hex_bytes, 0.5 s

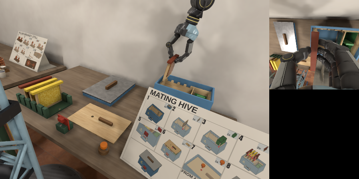R 247 200 777, -17 98 9, 87 19 -46, 16, tips 0 -20 175, 30 20 178, 0 19 178, -30 19 178. Base. Camera 514, 6 49 87, 99 -11 0

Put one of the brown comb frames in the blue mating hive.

8198D4C2D8DB7E4802FD8800800800800800800800800800800800800800800800
